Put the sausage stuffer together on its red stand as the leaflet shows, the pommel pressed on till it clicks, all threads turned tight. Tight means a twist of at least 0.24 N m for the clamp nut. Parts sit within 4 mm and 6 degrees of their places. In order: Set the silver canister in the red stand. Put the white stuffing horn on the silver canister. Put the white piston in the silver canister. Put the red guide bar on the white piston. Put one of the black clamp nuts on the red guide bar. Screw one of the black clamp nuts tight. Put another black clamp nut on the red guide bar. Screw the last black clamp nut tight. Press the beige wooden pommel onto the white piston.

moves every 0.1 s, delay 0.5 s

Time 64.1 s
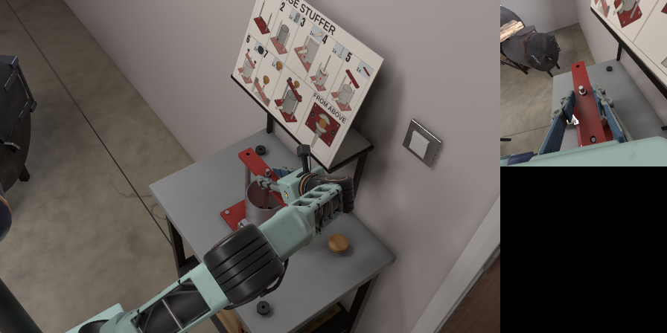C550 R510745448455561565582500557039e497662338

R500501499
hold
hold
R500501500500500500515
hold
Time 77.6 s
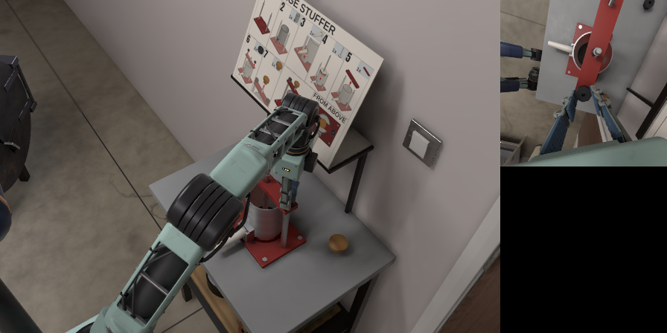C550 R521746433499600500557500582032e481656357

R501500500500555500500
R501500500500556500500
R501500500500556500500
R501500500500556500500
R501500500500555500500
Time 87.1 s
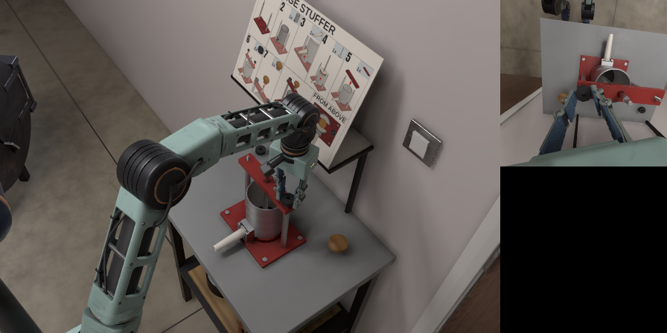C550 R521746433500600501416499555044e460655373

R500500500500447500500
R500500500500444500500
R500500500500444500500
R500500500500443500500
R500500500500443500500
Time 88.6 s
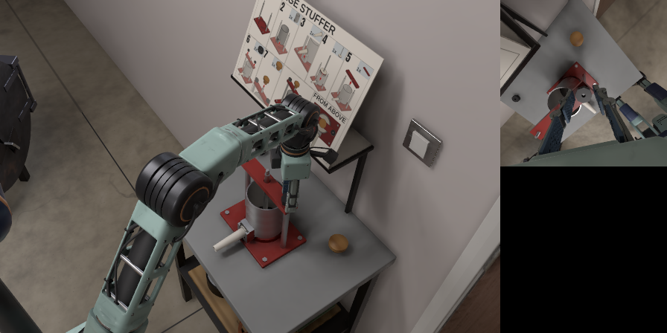C550 R521746433500600501531501405044e470654364

R501500501500444500500e512502492
R500500500500444500500
R500500500500444500500
R500501500500444500500
R500500500500445500500
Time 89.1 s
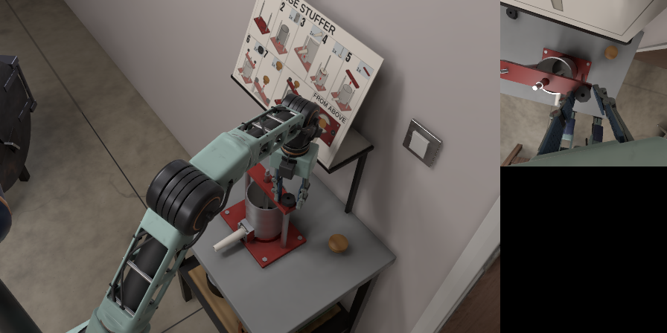C550 R521746433500600500598500480045e475654361

R500500500500444500500
R500500500500444499500
R500500500500445500500
R500500500500448500460
R501500500500468500460
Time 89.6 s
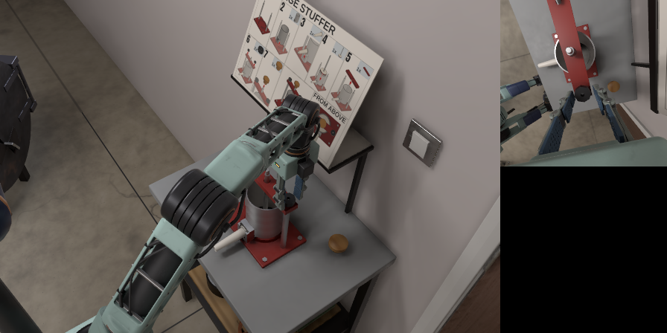C550 R521746433499600501565500576044e481656357

R500500500500489500460
R500500500500498500466
hold
hold
R500500500500505500500
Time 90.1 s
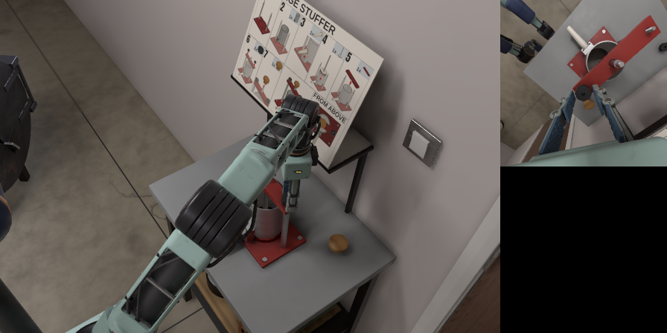C550 R521746433499600501480499598034e485658354

R499500499499524500500
R499500499499545500500
R499500499499554500500
R499500499499556501500
R499500500500557501500
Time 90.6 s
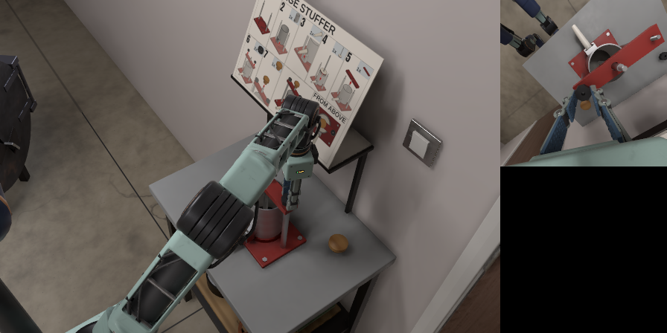C550 R521746433499600501481499598032e485658354

R499500500500557501500
R500500501500556501500
R500500501500556501500
R500500501500556501500
R501500502500557501500
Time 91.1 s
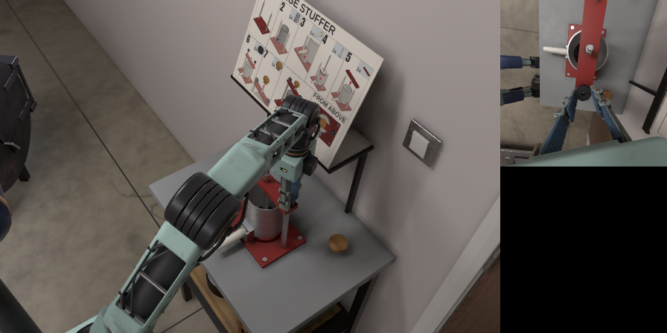C550 R521746432499600501569500572032e480655357

R501500502500556500500
R502500502501556500500
R502500501501557500500
R503500501501557500500
R503500501501557500500
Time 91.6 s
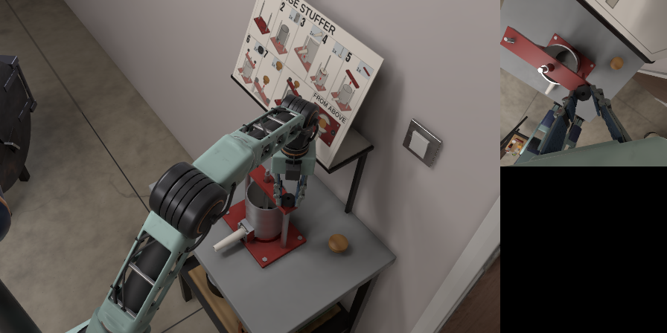C550 R520747432499600500597501474032e474654361

R503500501500556500500
R504500500500557500500e495500504
R504500500500556499500e495500503
R504500499500557499500
R504500499500556499500
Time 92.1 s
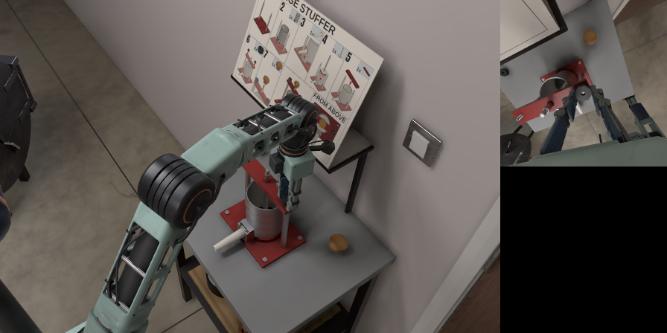C550 R520747433499600500525501403032e470654365

R503500498500557499500
R503500498500557499500
R503500498500558500500
R502500497499557500500
R502500497499557500500
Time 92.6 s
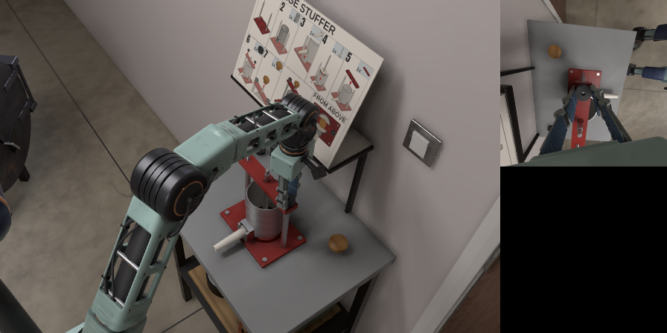C550 R520747433499600501428500431032e466654368

R501500497499553500500
R501500497499533500500
hold
R500500497499502500500
hold
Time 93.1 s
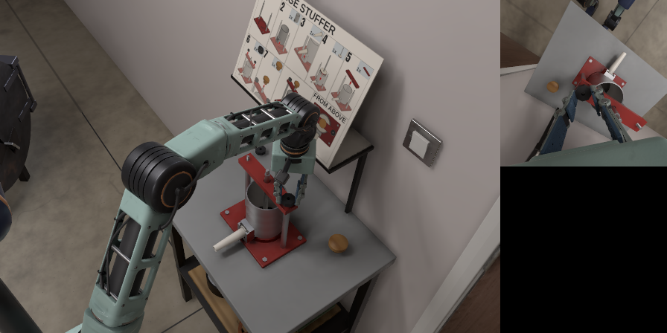C550 R521747433499600501405499530032e462654372

hold
R500500498499499500512
hold
hold
hold
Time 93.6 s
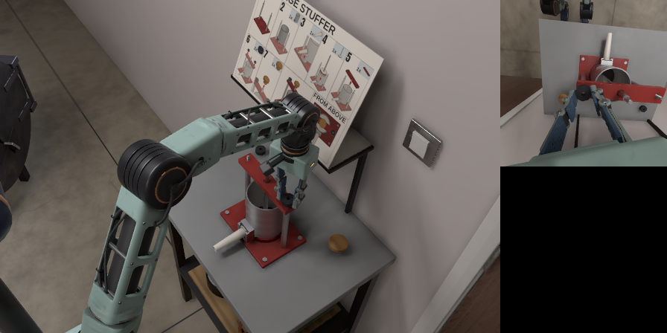C550 R521747433500600501418499557032e460655373

R500500499500496500500
R500500499500476500500
R500500500500455500500
R500500501500445500500
R500500500500444500500
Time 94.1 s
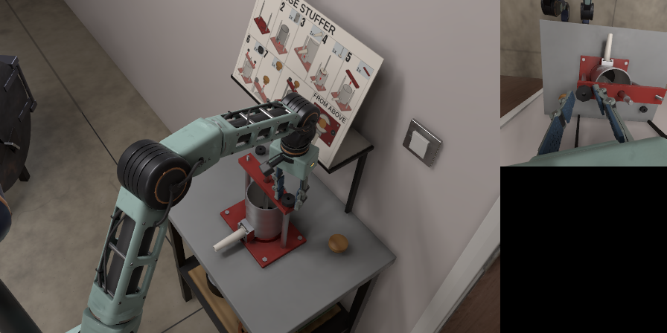C550 R521747433500600500417500556045e460655373

R500500499500444500500
R500500500500443500500
R501500500500444500500
R501500500500443500500
R500500500500443500500
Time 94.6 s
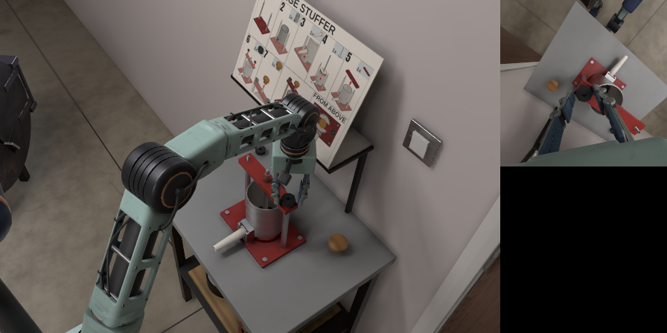C550 R521747433500600500402500482044e463654370

R500500500500443500500
R500500500499444500500
R500500500499444500500
R500500501500443500500
R500500500500443500500
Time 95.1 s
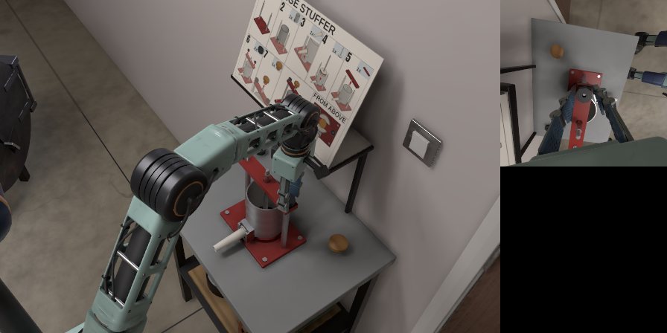C550 R521747433500600501469501405044e468654366

R500500500500444500500
R500500500500443500500
R500500499500444500500
R500500500499444500500
R500500500499443500500
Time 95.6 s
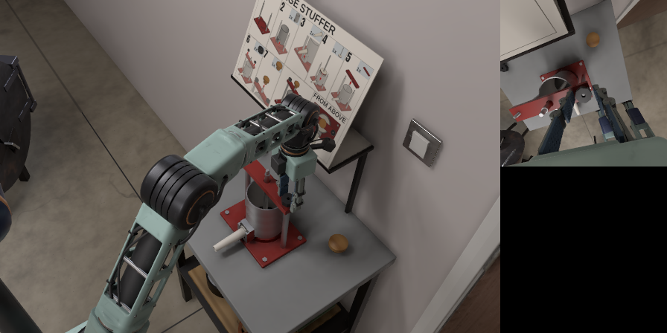C550 R521747433500600501568500427045e472654363

R500501500500444500500
R500501500500444500500e513503491
R500500500500448500460
R501500500500468500460
R500500500500488500460
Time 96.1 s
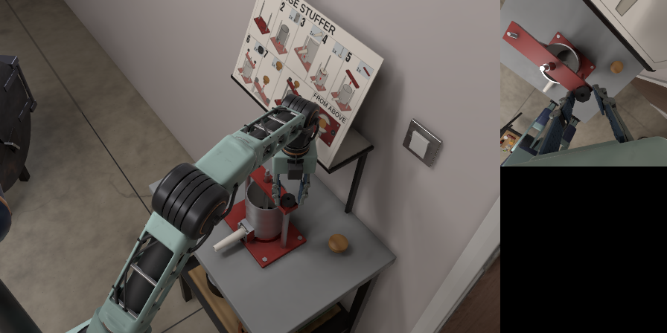C550 R521747433500600500597500526045e477655360

R500500501500498500464
hold
hold
R500500501500504500500
R500500501500524500500
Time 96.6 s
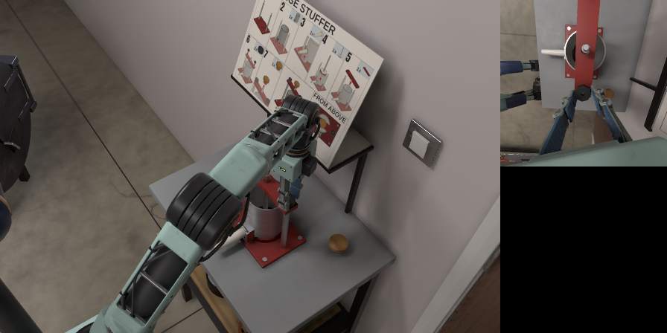C550 R521747432499600500556500583033e482656357

R500500500500546500500
R500500501500556500500
R500500501500557500500
R501500501500557500500
R501500501500558500500
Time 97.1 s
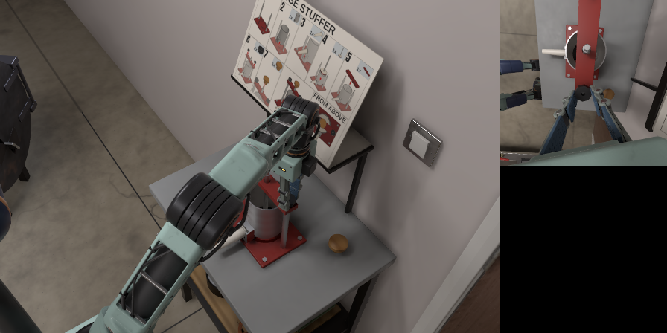C550 R521747432499600500567500574032e481656357

R501500501500558500500
R502500501500559500500
R502500501500559500500
R503500501500557500500
R503500501500558500500
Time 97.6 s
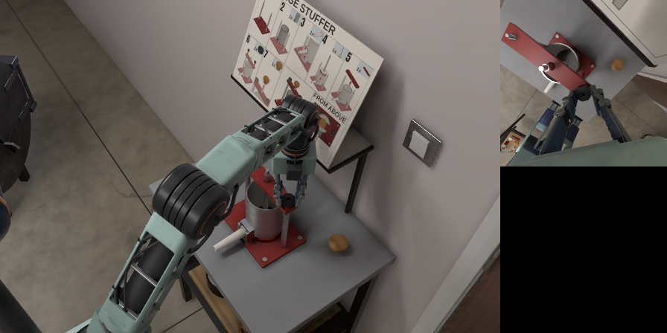C550 R520747432499600500598501479032e475654361

R503500501500558499500
R503500500500558499500
R503500500500558499500
R504500499500558499500
R504500499500558499500
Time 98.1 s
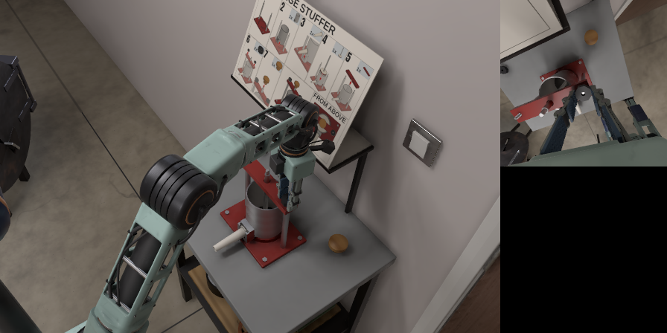C550 R520747433498600500528501404032e470654365

R503500499500559499500
R503500498499558500500
R503500498499559500500
R502500498499558500500
R502500498499557500500
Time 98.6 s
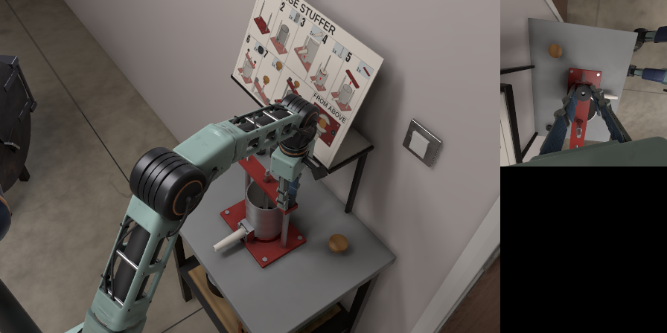C550 R520747433499600501429500429032e466654368

R502500497499554500500
R501500498499534500500
hold
hold
hold
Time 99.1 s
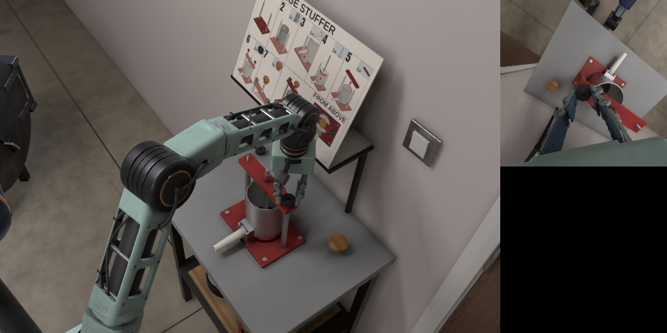C550 R521747433500600501404499529032e461654372

R501500498499501500512
hold
hold
hold
R499500500500487500500
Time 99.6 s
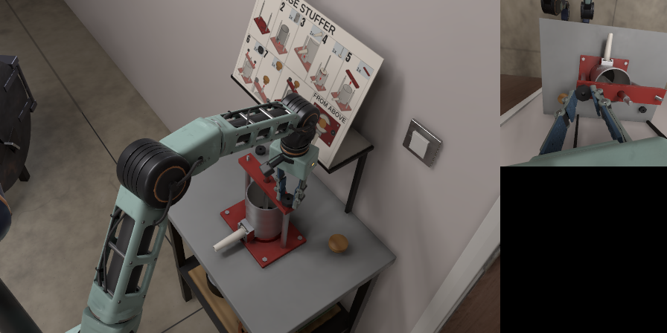C550 R521747433500600501417499555032e460655374

R499500500500464500500
R500499500500449500500
R500500500500444500500
R500500500500444500500
R500500500500442500500
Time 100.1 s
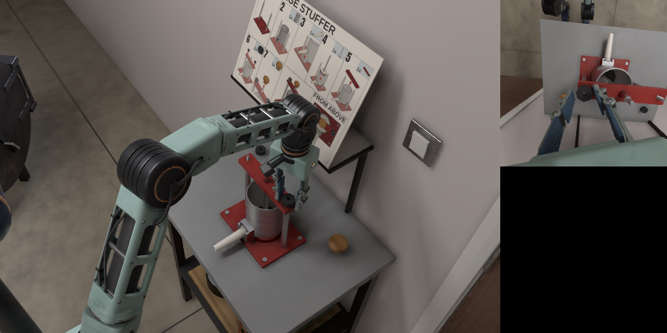C550 R521747433500600500413500550045e460655373

R501499500500442500500
R501500500500444500500
R500500500500443500500
R500500500500443500500
R500500500500443500500
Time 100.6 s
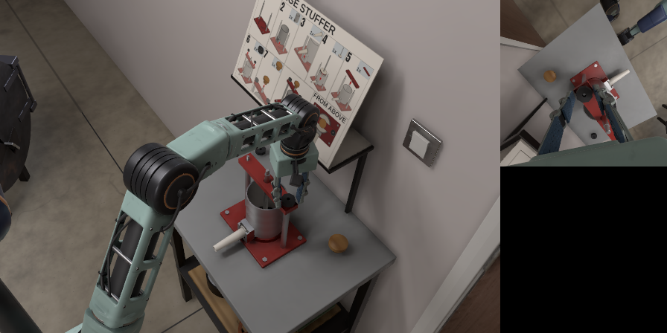C550 R521747433500600500413500451044e464654369

R500500500499443500500
R500500500499444500500e511502492
R500500500500443500500
R500500500500443500500
R500500500500444500500
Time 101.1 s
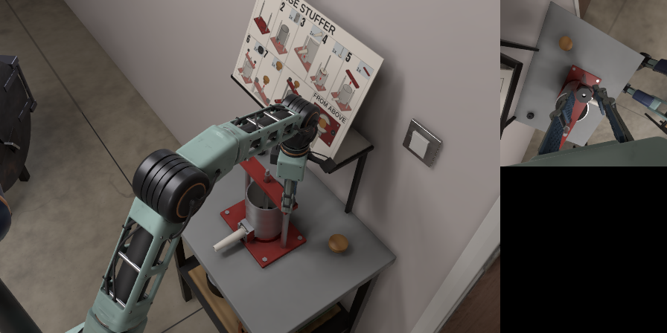C550 R521747433500600501501501400044e469653366

R500500500500443500500
R500500500500443500500
R500500500499444500500
R500501500499443500500
R500501500500444500500
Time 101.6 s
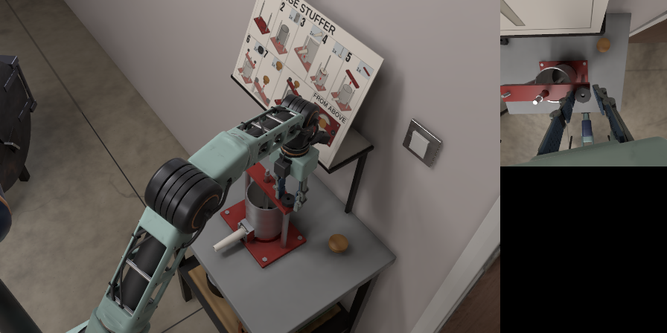C550 R521747433500600501588500453045e474654362

R500500500500444500500
R500499500500456500460
R500500500500479500460
R500500500500495500460
R500500500500500500462
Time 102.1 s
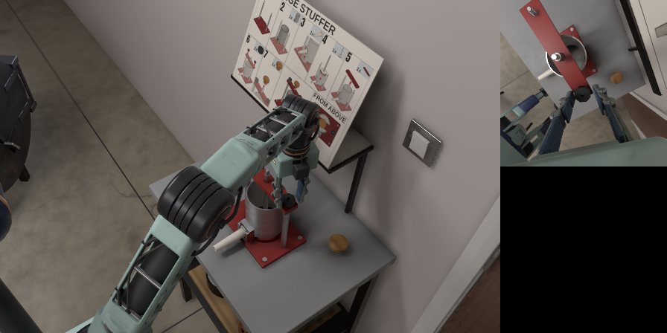C550 R521747433500600500584500555044e479655358

R501500501
hold
R501500501500513500500
R501500500500536500500
R500500500500552500500
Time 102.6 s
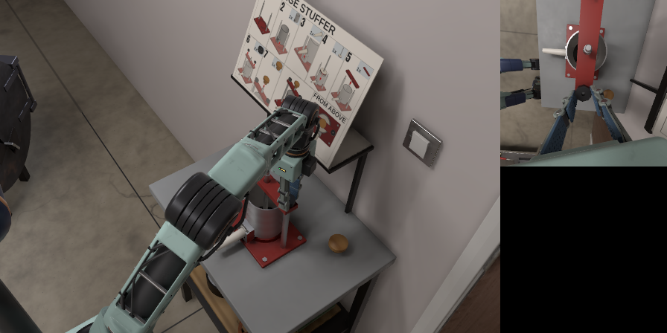C550 R521747432499600500556500583033e481656357

R501500500500558500500
R501500501500559501500
R501500501500558500500
R501500501500557500500
R502500501500557500500
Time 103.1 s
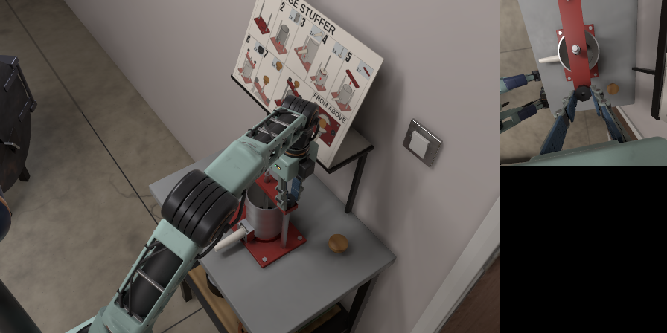C550 R521747432499600500586500551032e479655358

R502500501500558500500
R502500501500558500500
R503500501500558500500
R503500500500558500500
R503500500500558500500
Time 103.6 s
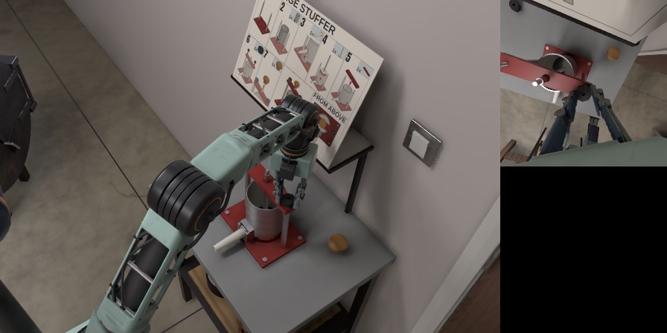C550 R520747432499600500585501448032e473654362

R503500500500558499500
R503500500500558499500
R503500499500558499500
R503500499500558499500
R503500499500559500500
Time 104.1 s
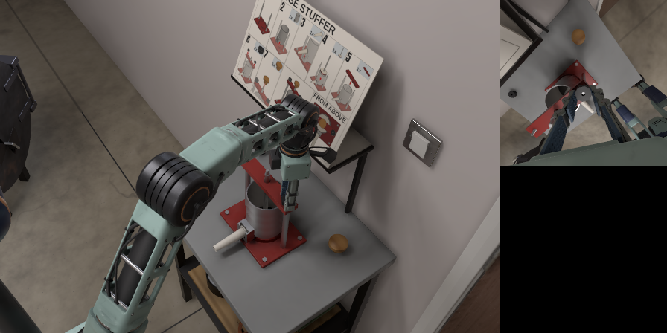C550 R520747433499600500495500400032e469654366

R503500498499553500500
R502500498499546500500e496501504
R502500498499537500500
R502500498499527500500
R502500498499518500500
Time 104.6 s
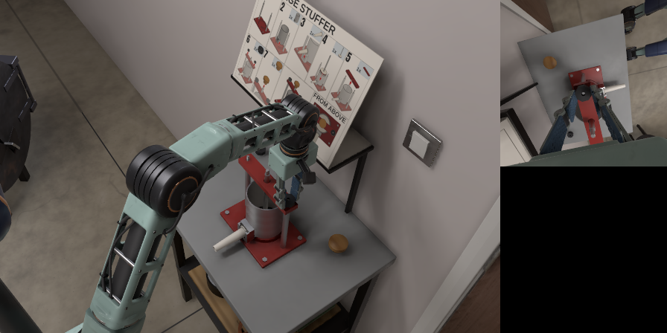C550 R520747433499600501410500457032e464654370

R501500498499510500500
hold
hold
R501500498500503500516
hold
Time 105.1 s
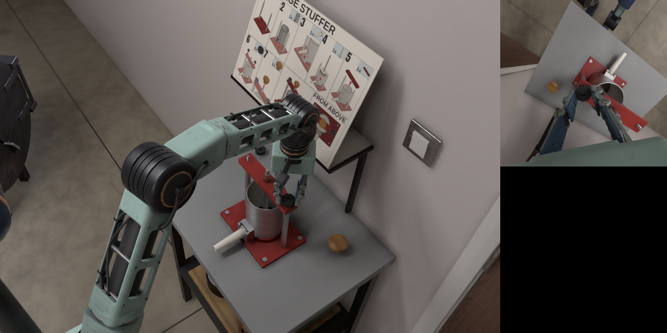C550 R521747433499600501401499513032e462654371

hold
hold
hold
hold
R500490500
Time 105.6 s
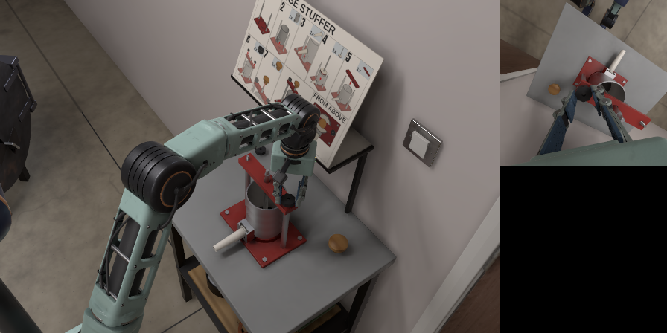C550 R521747433499600501401499516045e462654371

R500479501500499499500
R496475505498493497500
R490477511497486496500
R482480521495480494500
R476481529494475491500
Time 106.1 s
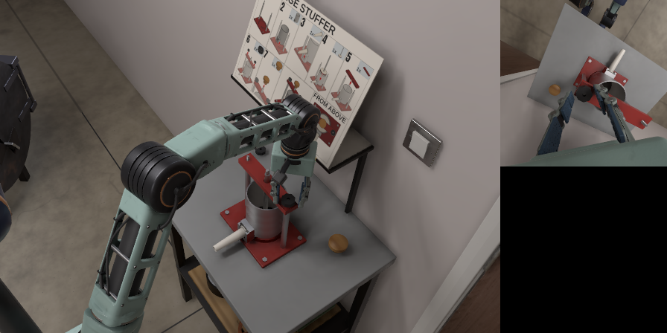C550 R521746433499600501402499517049e462654371

R471486537494473490500
R470491543494472491500
R471496545494472491500
R472501546495472491500
R474507548495472491500
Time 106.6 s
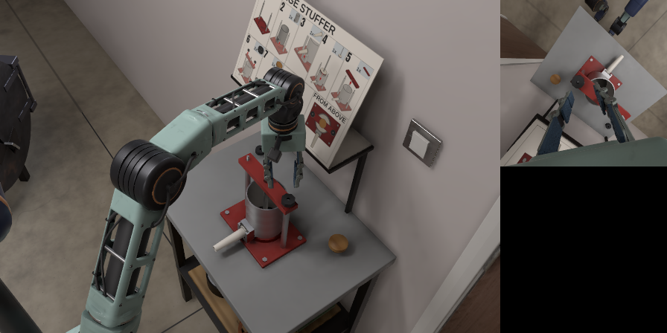C550 R514733441510599496401509488049e456653373

R477513549495473491503
R482520548495473491500
R485524546495474491500
R488529545495474491500
R490533544496473491500
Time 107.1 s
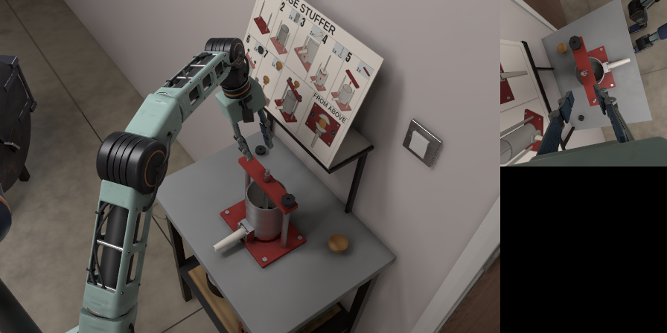C550 R498732465530595496424521438049e448661385

R494537540496473491500
R497540537495472491500
R502544534495471491500
R505547530495470490500
R507548525495471490500
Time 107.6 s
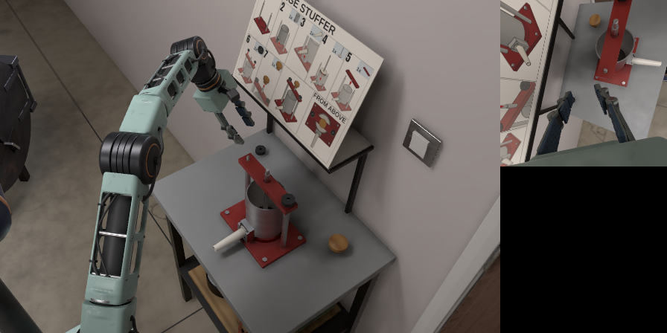C550 R490746490545589505467522408052e443676400

R509548523495471491500
R512547520495472492500
R514543517496475492500
R514533513498481494500
R511522508499487497500
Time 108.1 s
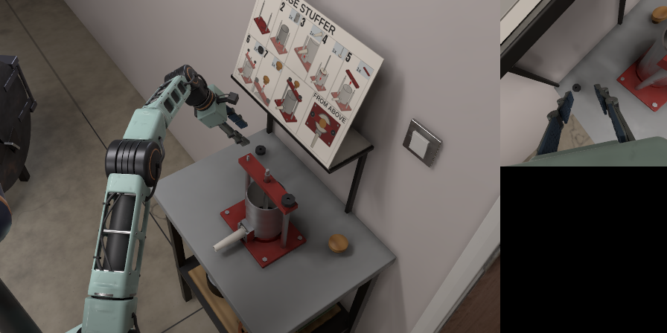C550 R490770507553582523522513403052e441689407

R507510503499494499500
hold
hold
R501499500501500500500
hold
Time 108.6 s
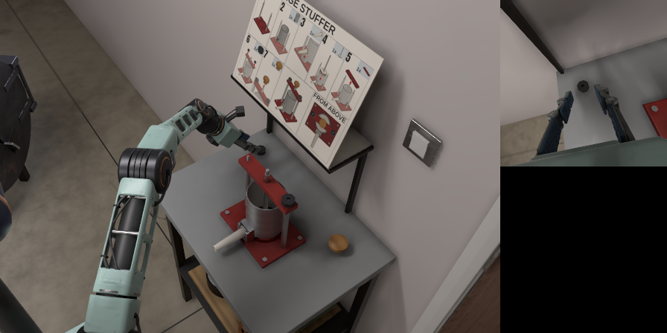C550 R496790516550577538560501420052e446699411

R500500500
R500501500
R504507503
R508514507500500500497
R511519510
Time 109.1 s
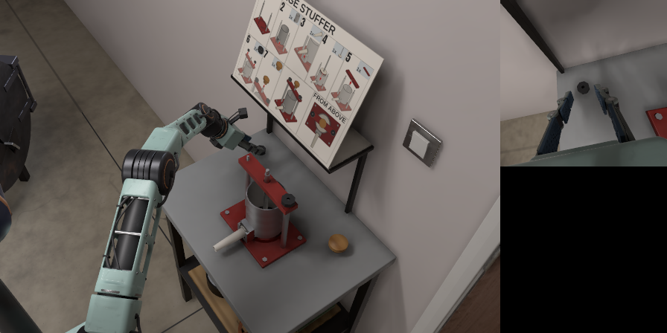C550 R497791516550577539561501421052e446699411

R512519510500499500495
R511517508
R508513506
R504506504
hold
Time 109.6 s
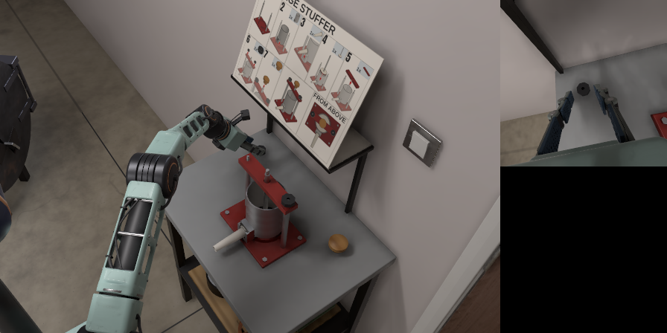C550 R500796519550577539561501420049e449707412

hold
R500500500500500499460
R500500500500500499460
R500500500500500500460
R500499500500500500463
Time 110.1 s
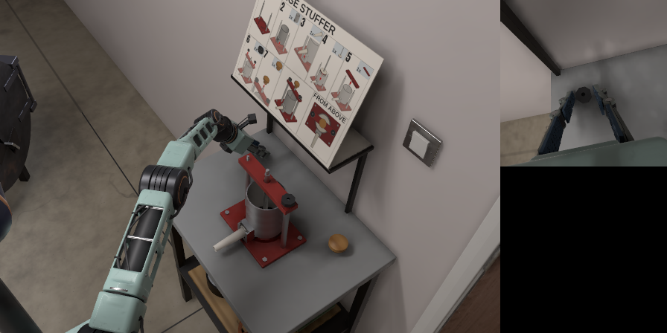C550 R503801521550577539561501421045e452716414

hold
R500500500
hold
hold
R500490499
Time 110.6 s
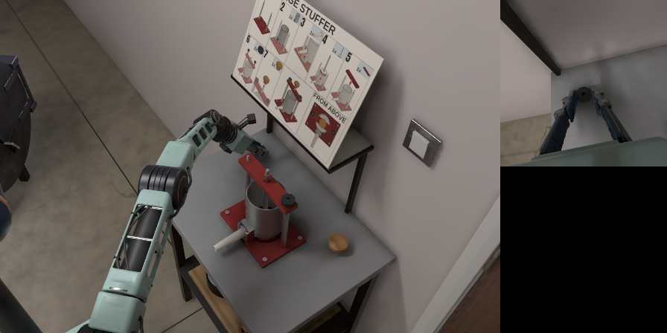C550 R503801521550577539561500421033e451716414

R500479496500498500500
R499467489500496501500
R499462481500495501500e504444484
R498457476500494500500e503440478
R496456473499494500500
